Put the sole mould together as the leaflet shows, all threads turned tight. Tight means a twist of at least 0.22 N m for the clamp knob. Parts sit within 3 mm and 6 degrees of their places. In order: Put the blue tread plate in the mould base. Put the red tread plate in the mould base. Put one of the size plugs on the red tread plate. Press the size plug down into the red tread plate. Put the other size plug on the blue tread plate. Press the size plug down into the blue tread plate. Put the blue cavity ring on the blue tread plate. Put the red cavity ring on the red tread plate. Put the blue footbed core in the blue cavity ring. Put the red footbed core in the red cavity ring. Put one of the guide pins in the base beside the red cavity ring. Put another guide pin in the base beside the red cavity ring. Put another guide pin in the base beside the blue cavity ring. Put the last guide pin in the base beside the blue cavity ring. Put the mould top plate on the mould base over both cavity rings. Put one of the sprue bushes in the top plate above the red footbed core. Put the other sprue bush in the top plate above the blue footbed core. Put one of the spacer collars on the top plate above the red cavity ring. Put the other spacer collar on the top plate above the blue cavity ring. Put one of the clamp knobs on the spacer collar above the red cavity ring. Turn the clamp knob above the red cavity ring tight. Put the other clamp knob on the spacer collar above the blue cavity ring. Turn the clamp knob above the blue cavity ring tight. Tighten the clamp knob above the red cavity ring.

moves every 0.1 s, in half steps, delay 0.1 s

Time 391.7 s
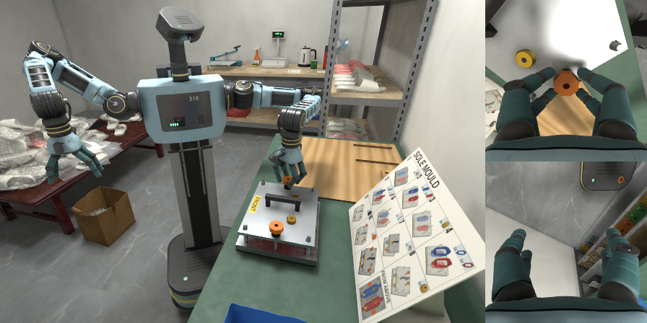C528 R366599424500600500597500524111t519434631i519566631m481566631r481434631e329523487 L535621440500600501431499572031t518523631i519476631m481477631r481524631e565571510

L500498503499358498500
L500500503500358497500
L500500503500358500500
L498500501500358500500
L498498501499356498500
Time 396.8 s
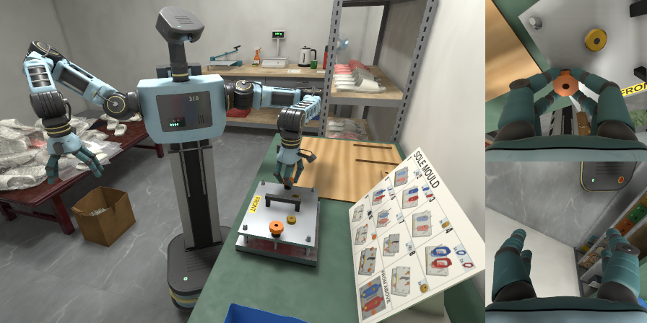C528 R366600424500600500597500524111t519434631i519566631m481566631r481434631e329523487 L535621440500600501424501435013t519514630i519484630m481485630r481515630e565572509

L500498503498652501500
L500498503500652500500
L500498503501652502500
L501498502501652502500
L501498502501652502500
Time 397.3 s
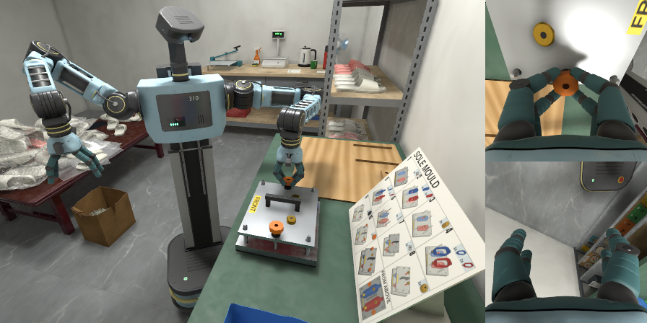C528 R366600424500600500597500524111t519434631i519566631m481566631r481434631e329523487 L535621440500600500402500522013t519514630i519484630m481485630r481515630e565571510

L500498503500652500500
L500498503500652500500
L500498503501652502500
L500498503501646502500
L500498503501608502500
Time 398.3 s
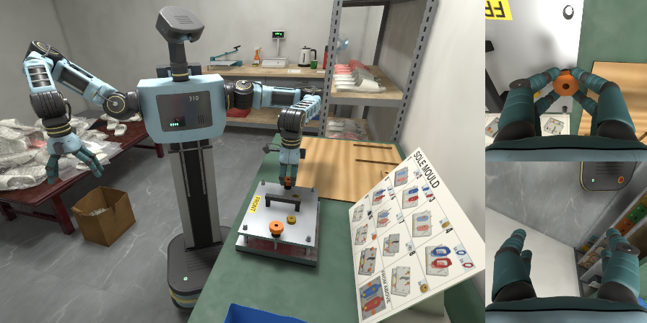C528 R366600424500600500597500524111t519434631i519566631m481566631r481434631e329523487 L535621440500600501526499597013t519514630i519484630m481485630r481515630e565571510

L498496501500494500500t500491497i500515494m500514494r500484494
L498496501500488500500t500499500i500499500m500499500r500499500
L498496501500484500500t500502500i500498500m500498500r500502500
L498498501500476500500t500504500i500496500m500496500r500504500
L498498501500444500500t500506500i500495500m500495500r500506500
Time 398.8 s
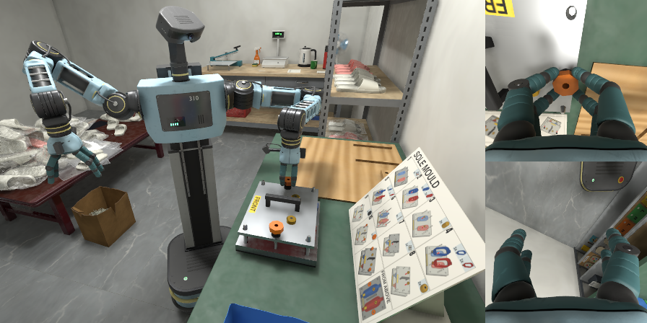C528 R367599424500600500597500524111t519434631i519566631m481566631r481434631e329523487 L535621440500600501522499598017t519515630i519482630m481483630r481516631e565571510

L498498501499408498500t499507500i500494500m500494500r500507500
L500498503499378498500t499506501i500496501m500495501r500505500e501492502
L500500503499364498500t499503501m500498501r500502500
L501500502500358500500
L501500502500358500500
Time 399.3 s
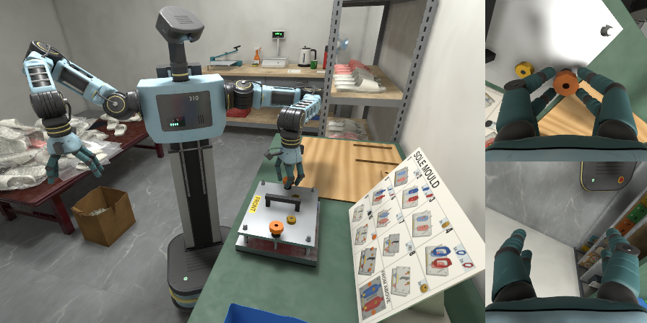C528 R366600424500600500597500524111t519434631i519566631m481566631r481434631e329523487 L535621440500600500455500589031t518524631i519476631m481477631r481524631e565571510

L501500502500358500500
L500498503499358498500
L498498501499358498500
L498498501499358498500
L498500501500358500500
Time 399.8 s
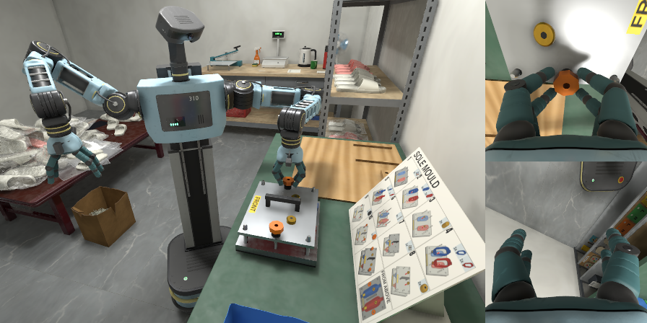C528 R366600424500600500597500524111t519434631i519566631m481566631r481434631e329523487 L535621440500600500401500513031t518523631i519476631m481477631r481523631e565571510

L500500503500356500500
L500500503500356500500
L500498503502358499500
L500498503500358497500
L498498501500358497500e502496499
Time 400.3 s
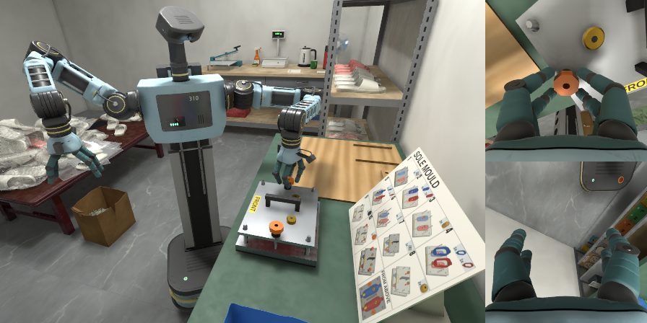C528 R366599424500600500597500524111t519434631i519566631m481566631r481434631e329523487 L535621440500600501434500425031t518523631i519476631m481477631r481523631e565572510

L498500501499358498500
L498500501499358498500
L500500503500358500500
L500498503500358500500
L500498503500358500500
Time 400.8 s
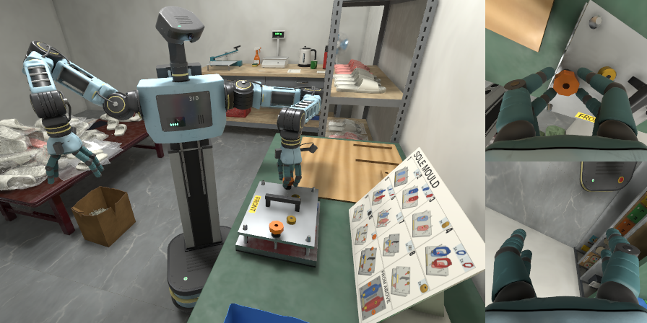C528 R366599424500600500597500524111t519434631i519566631m481566631r481434631e329523487 L535621440500600501524500403031t518523631i519476631m481477631r481523631e565571510

L500498503500356500500
L498500501500356500500
L500500500500356497500
L500500500500358497500
L501498502502358499500
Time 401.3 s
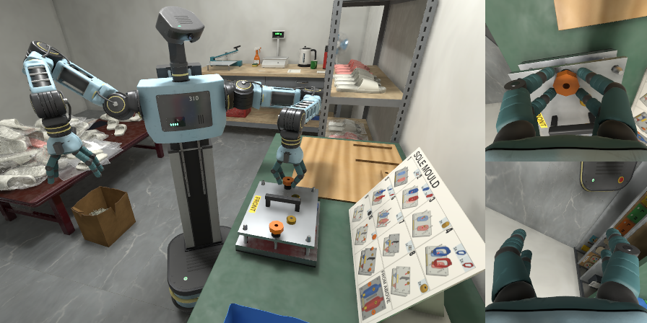C528 R366599424500600500597500524111t519434631i519566631m481566631r481434631e329523487 L535621440500600501594500466031t518523631i519476631m481477631r481523631e565572510

L500498503500358500500e501494502
L500498503500364500500
L500498503499400498500
hold
hold
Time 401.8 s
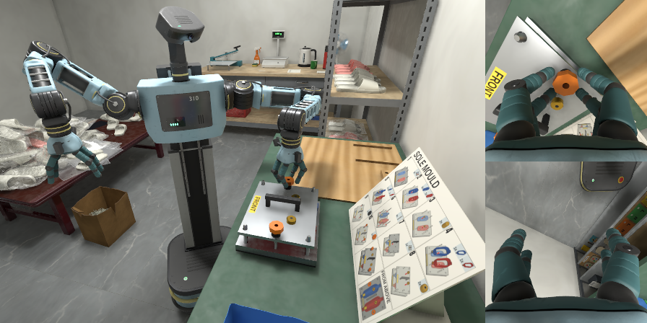C528 R366599424500600500597500524111t519434631i519566631m481566631r481434631e329523487 L535621440500600501589500546031t518523631i519476631m481477631r481523631e565571510

L498500501
hold
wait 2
L500498503500506500500t500495500i500506500m500505500r500496500
L500498503500512500500
L500498503500514500500t500495500i500506500m500505500r500496500
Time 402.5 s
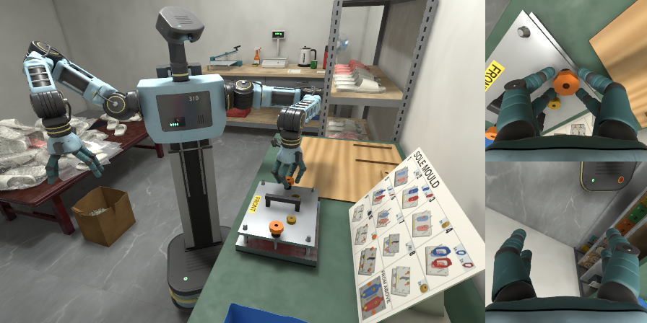C528 R366599424500600500597500524111t519434631i519566631m481566631r481434631e329523487 L535621440500600501584499554030t518523631i519477631m481478631r481523631e565571510

L500500503500514500500t500495500i500506500m500505500r500496500
L500500500500514500500t500495500i500506500m500501500r500496500
L501500502500512500500t501500500i500501500r500496501
L501500502500512500500t500496498i500508497m500507497r500494498
L500500503500520500500t500488495i500519491m500519492r500484493
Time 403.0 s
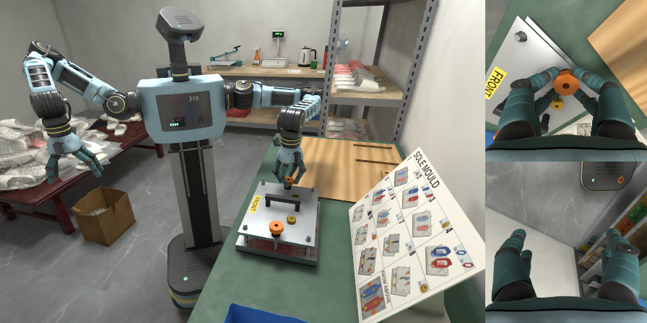C528 R366599424500600500597500524111t519434631i519566631m481566631r481434631e329523487 L535621440500600501589499546019t519517632i519482632m481481631r481518631e565571509

L498500501500556500500t500482492i500529486m500528487r500475488
L498500501498596501500t500483492i500529485m500527487r500475487
L500498503500628503500m500525488
L501498502501644502500t499484493i500528485m500525487r500474486
L501498502501650502500t499482492i500531483m500528485r500471484
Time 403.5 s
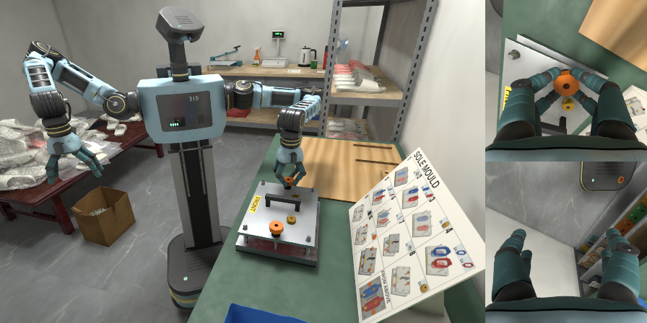C528 R366599424500600500597500524111t519434631i519566631m481566631r481434631e329523487 L535621440500600500600500505013t519514630i519485631m481486630r481516630e565571510

L500498503500652500500t499483492
L500498503498652501500
L500498503498652501500
L500498503500652500500
L498498501500652500500e500496497
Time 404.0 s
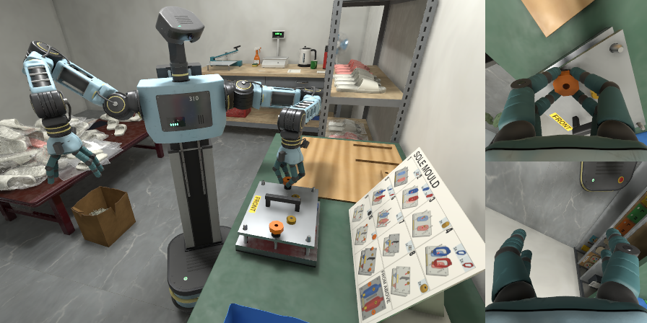C528 R366599424500600500597500524111t519434631i519566631m481566631r481434631e329523487 L535621440500600501556501417012t519513629i519485631m481486630r481516630e565572510

L498498501500654500500
L498498501500654500500
L500498503500652500500
L500498503501652502500
L500498503501652502500
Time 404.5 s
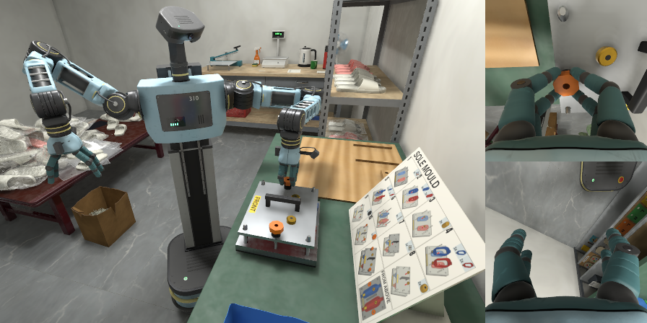C528 R367599424500600500597500524111t519434631i519566631m481566631r481434631e329523487 L535621440501600501457501410012t519513629i519485631m481486630r481516630e565571510

L500498503500652503500
L500498503500652503500
L500498503500652503500
L500498503500652500500
L500498503500652500500e500494497
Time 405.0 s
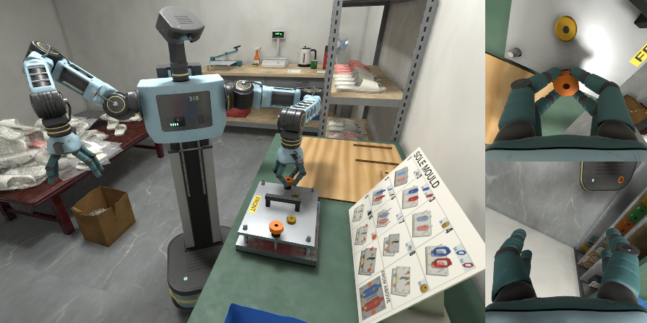C528 R367600424500600500597500524111t519434631i519566631m481566631r481434631e329523487 L535621440500600501400500491012t519513629i519485631m481486630r481516630e565572510

L500498503500652500500
L500498503501652502500
L500498503501652502500
L500498503501654502500
L500498503501654502500t499484493i501531483m501528485r501471484
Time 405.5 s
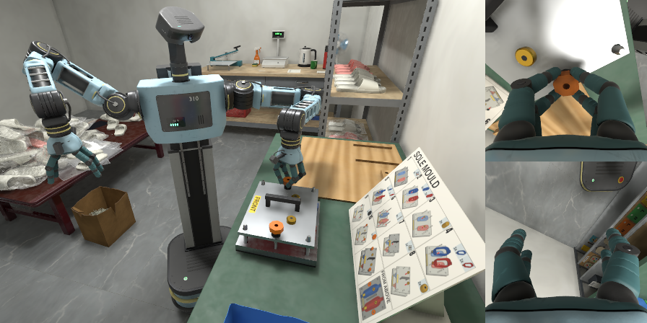C528 R366600424500600500597500524111t519434631i519566631m481566631r481434631e329523487 L535621440500600501442500581012t519513629i519485631m481486630r481516630e566571510

L500498503501646502500i501531483m501528485r501471484
L500498503500606500500i501531483m501528485r501471484
L500498503500560500500i501531483m501528485r501471484
Li501531483m501528485r501471484
Lt499489496i501523488m501520490r501478489
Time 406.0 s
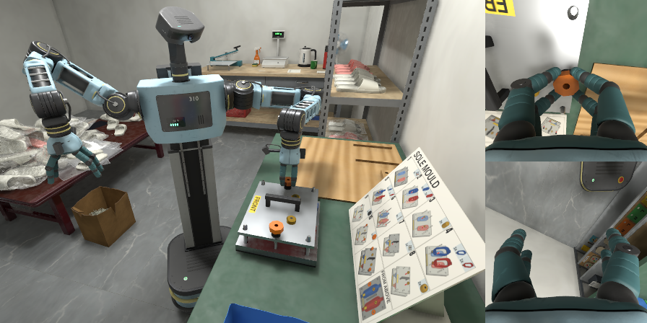C528 R366600424500600500597500524111t519434631i519566631m481566631r481434631e329523487 L535621440500600500523500597012t519513630i519485631m481486630r481516630e565571510

Lt499488495i501525487m502522489r501476488
Lt498490496i502523489m502520491r502479490
L500498503500498500500t499495498i501512495m501510496r501489495
L500498503500492500500t500499500i500501500m500501500r500499500
L500498503500486500500t500502500i500498500m500498500r500502500
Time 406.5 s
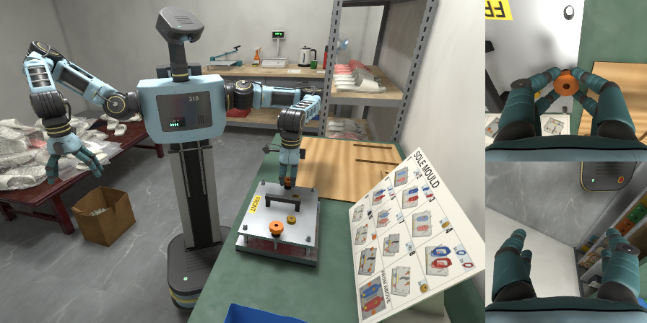C528 R366600424500600500597500524111t519434631i519566631m481566631r481434631e329523487 L535621440500600501526499597014t519515630i519484631m481485630r481517630e565571510

L500498503500482500500t500503500i500496500m500497500r500504500
L501498502500462500500t500506500i500493500m500494500r500506500
L501500502500426500500t500508501i500493500m500494500r500507501
L500500500499390498500i500495500m500494500r500504501
L498500501499370498500t500503500m500497500
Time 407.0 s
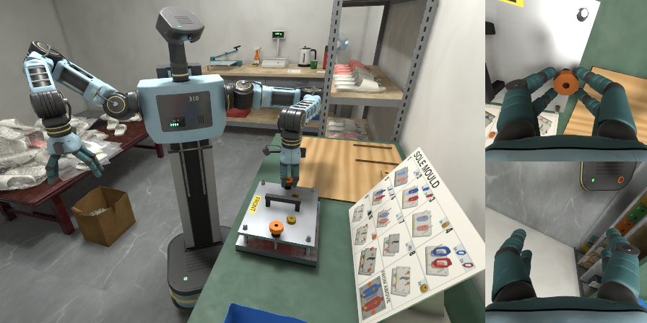C528 R366600424500600500597500524111t519434631i519566631m481566631r481434631e329523487 L535621440500600501499499600029t519522631i519477631m481478631r481523631e565571510

L498498501499362498500i500500499m500499500e499494496
L500498503500358500500t499500500i500501500
L500498503500358500500
L500500503500358500500
L500500503499358498500
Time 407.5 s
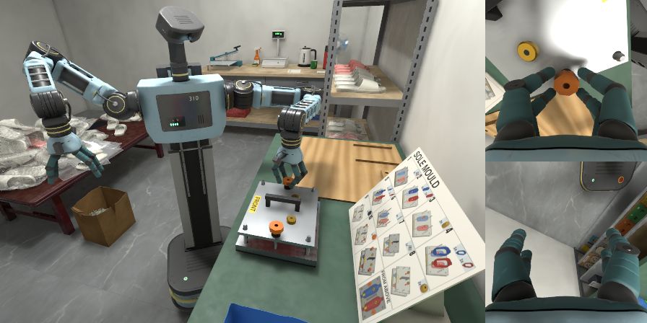C528 R366600424500600500597500524111t519434631i519566631m481566631r481434631e329523487 L535621440500600501418499558031t518524631i519477631m481476631r481524631e565571510

L498500501499358498500
L498498501499356498500
L498498501500356500500
L500498503500358500500
L500500503502358499500
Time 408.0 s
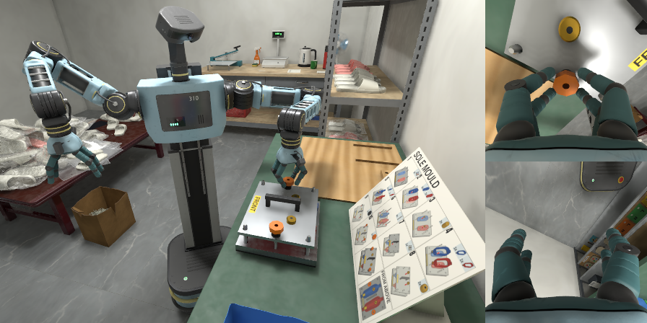C528 R366600424500600500597500524111t519434631i519566631m481566631r481434631e329523487 L535621440500600500403500474031t518524631i519477631m481476631r481524631e565571510

L500500503500358497500
L498500501500358497500
L498498501499358498500e501498502
L500498503499358498500
L501498502500358500500
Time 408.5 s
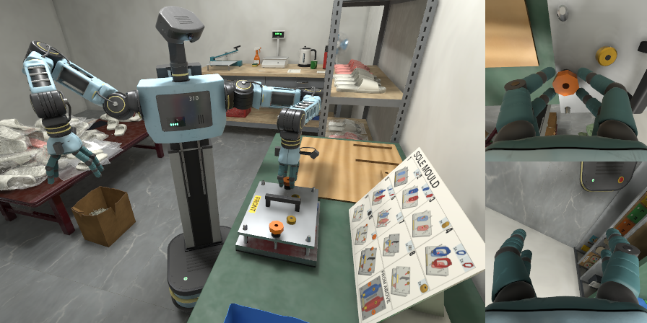C528 R366600424500600500597500524111t519434631i519566631m481566631r481434631e329523487 L535621440500600501476501403031t518524631i519477631m481476631r481524631e565572509

L500498503500358500500
L500500500500356500500
L498500501499356498500
L498500501499358498500
L500498503500358500500e499494496
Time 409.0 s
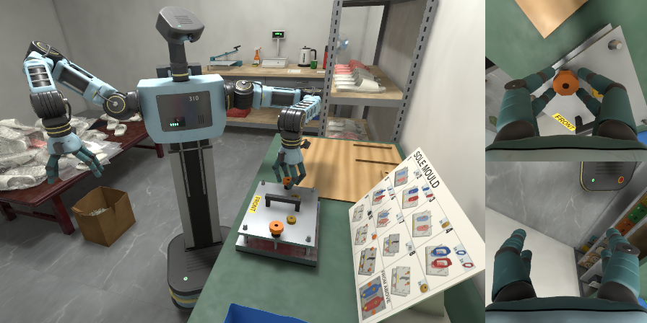C528 R366599424500600500597500524111t519434631i519566631m481566631r481434631e329523487 L535621440500600500567500426031t518524631i519477631m481476631r481524631e565572510

L500498503500358500500
L501498502500358500500
L500500503500358500500
L498500501500358500500
L498500501500380500500
